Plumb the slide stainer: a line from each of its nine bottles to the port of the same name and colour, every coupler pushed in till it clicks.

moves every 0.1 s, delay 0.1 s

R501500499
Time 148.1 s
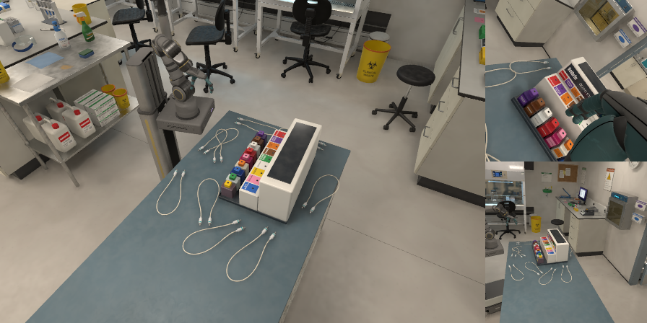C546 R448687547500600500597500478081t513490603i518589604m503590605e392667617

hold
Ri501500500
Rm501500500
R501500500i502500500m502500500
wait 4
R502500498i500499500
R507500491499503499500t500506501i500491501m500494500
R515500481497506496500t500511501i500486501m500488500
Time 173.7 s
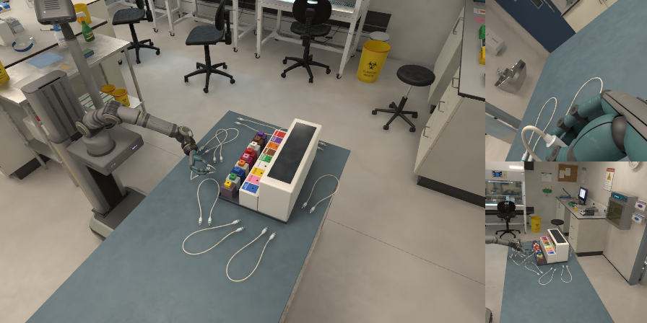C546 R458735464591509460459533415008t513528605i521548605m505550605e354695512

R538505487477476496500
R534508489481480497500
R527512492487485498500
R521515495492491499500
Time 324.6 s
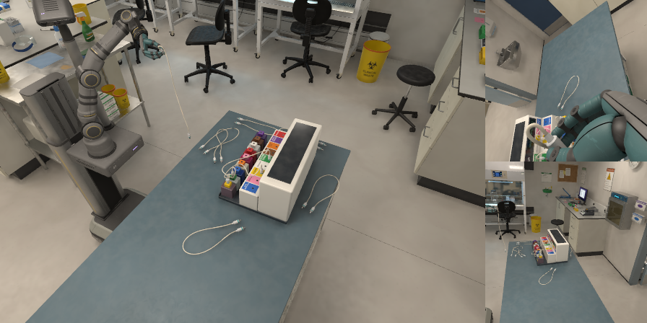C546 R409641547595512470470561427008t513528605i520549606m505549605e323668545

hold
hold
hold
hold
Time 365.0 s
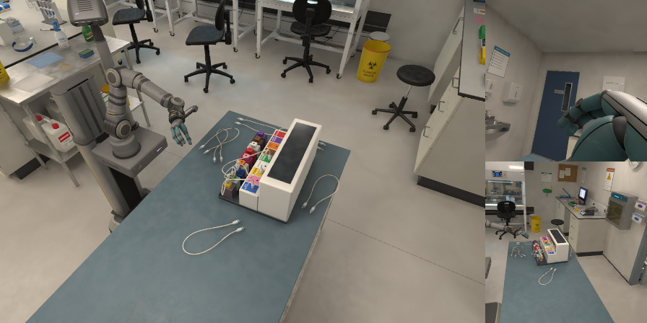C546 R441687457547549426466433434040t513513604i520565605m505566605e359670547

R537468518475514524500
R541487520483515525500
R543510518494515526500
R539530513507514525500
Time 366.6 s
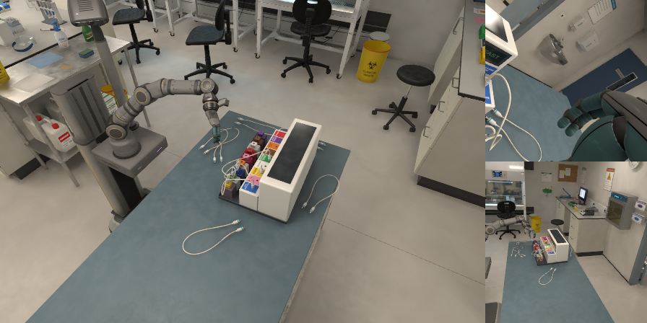C546 R467703478493594468522470407040t513513604i520565605m505566605e386684532

R500477528521482497500e491493483
R499483520514487498500e494496488
R499489511508493498500
hold
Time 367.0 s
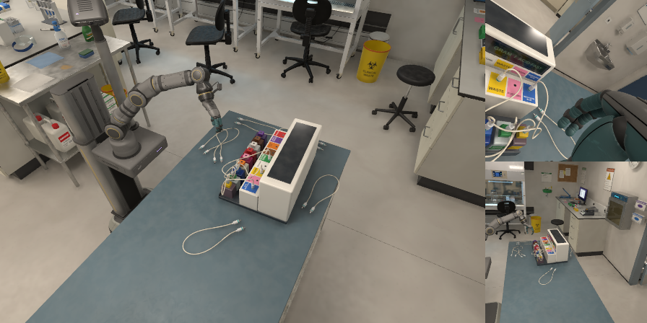C546 R467696490499600497544497410040t513513604i520565605m505566605e382681526

hold
R500500499
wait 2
B499503500
B498509500
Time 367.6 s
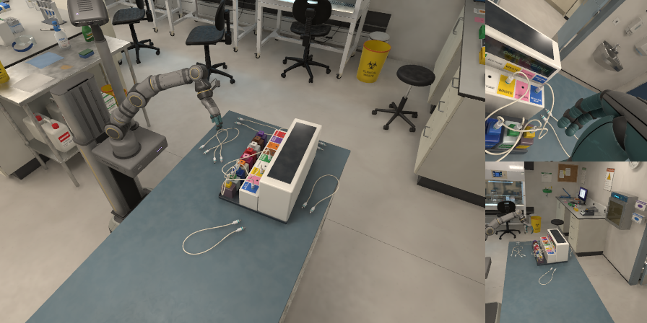C546 R467695492500600500546500411040t513513604i520565605m505566605e382681525

B496517500
B495524500
B493532501
B492539501
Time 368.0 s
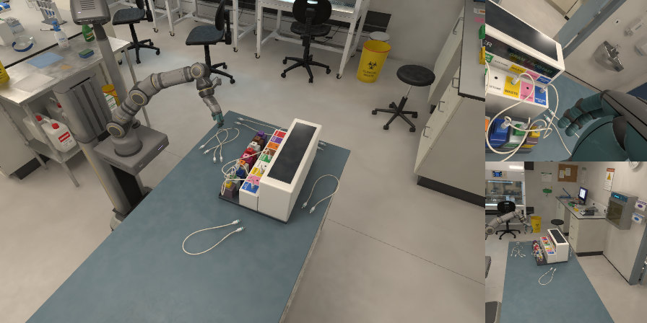C546 R468695497500600500546500411040t513513604i520565605m505566605e383681531

B490547501
B489553500
B488558501
B487563501
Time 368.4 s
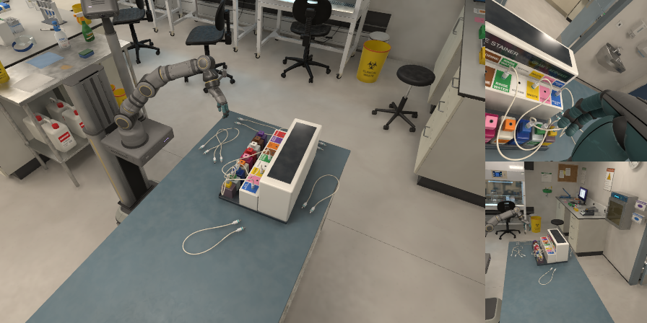C546 R474695514500600500546500411040t513513604i520565605m505566605e389681548

B486567501
B485571501
B484574501
B484576501
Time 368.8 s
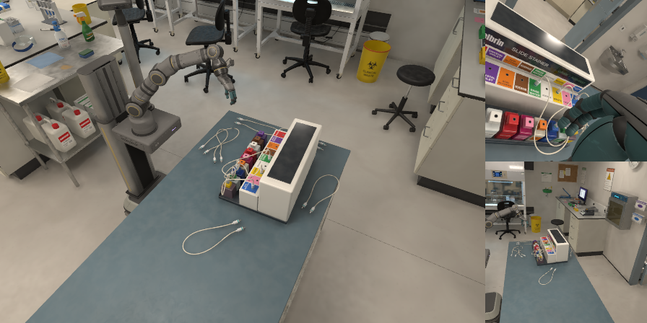C546 R482695540500600500546500411040t513513604i520565605m505566605e397681573

B484577501
B484578501
B484577501
B484576501
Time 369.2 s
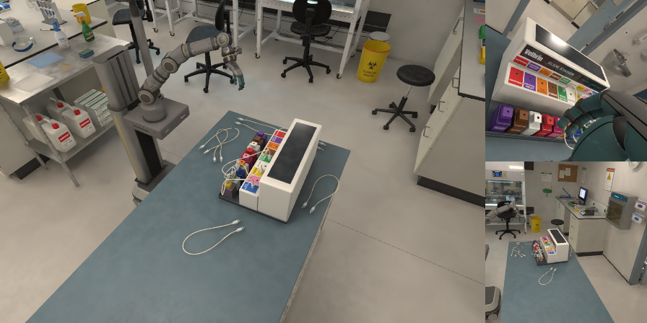C546 R490695567500600500547500411040t513513604i520565605m505566605e406681603

B484573501
B485571501
B486567501
B487563501
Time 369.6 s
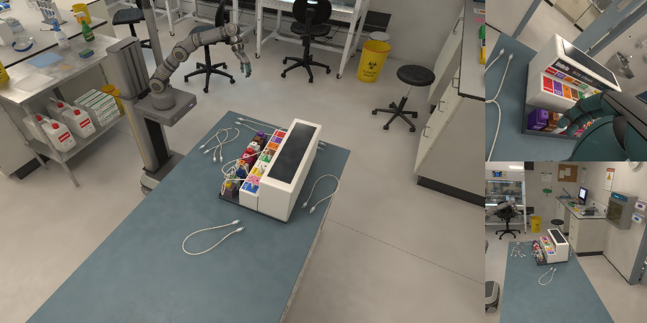C546 R500695600500600500547499412040t513513604i520565605m505566605e415681632

B488557501
B489551500
B490545500
B492538500
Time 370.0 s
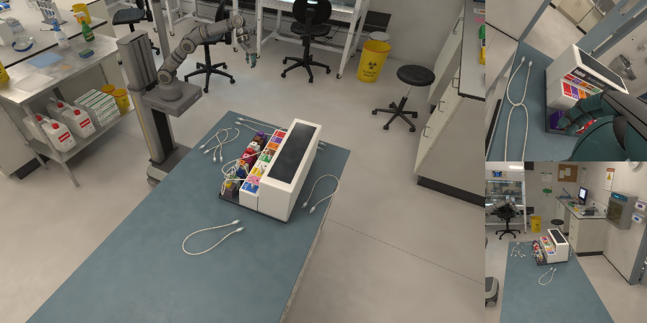C546 R506695621500600500547499412040t513513604i520565605m505566605e422681655

B494531501
B495523501
B496516500
hold
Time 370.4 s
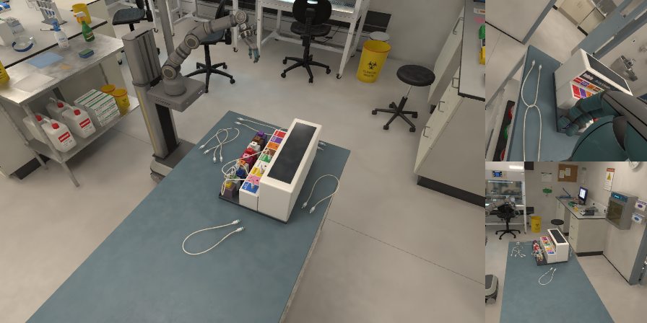C546 R511695636500600500547499412040t513513604i520565605m505566605e425681668

B500504497
B501506492
B501513485
B500519477
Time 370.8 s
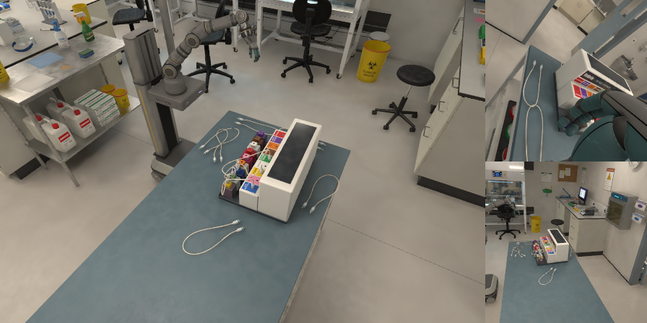C546 R511695636500600500546500411040t513513604i520565605m505566605e426681670

B500525469
B501530462
B502536455
B502542449
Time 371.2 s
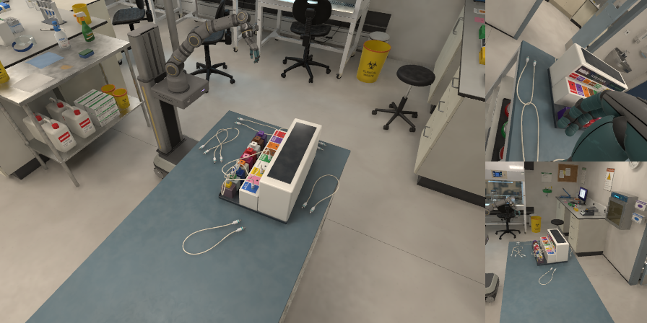C546 R512695634500600500539500408040t513513604i520565605m505566605e430681674

B502547442
B503551437
B503555431
B504559426
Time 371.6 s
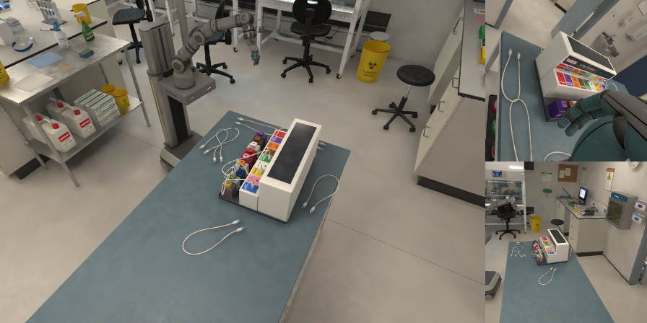C546 R512695628500600500525500403040t513513604i520565605m505566605e437681679

B504563421
B505566418
B505569415
B506571412
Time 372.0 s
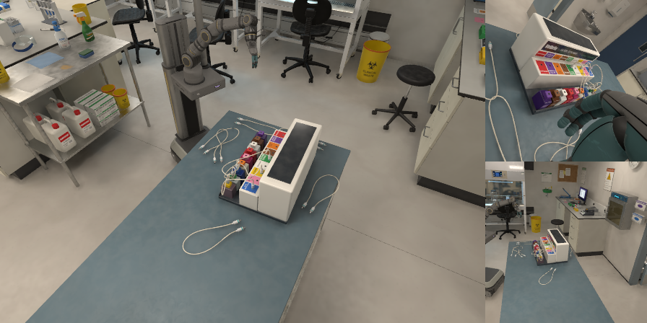C546 R511695619500600500504500400040t513513604i520565605m505566605e449681686

B506573409
B506574408
B506575407
B507575407
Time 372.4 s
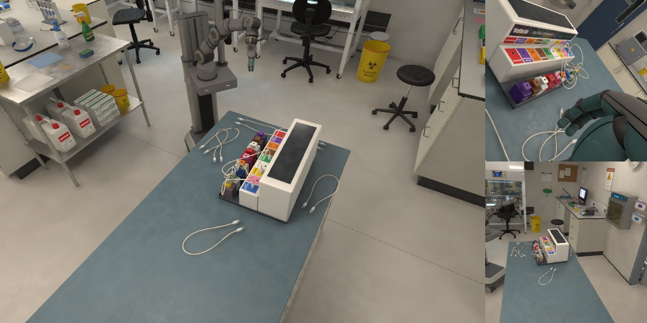C546 R508695610500600500479500402040t513513604i520565605m505566605e463681690

B507575407
B506574408
B506572410
B506570412
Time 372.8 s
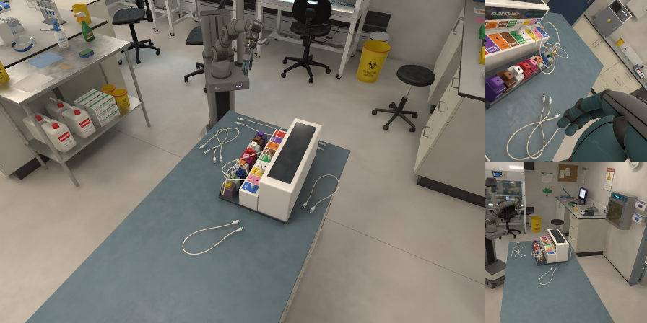C546 R502695601500600500455500411040t513513604i520565605m505566605e480681690

B506568415
B505566418
B504562422
B504559427
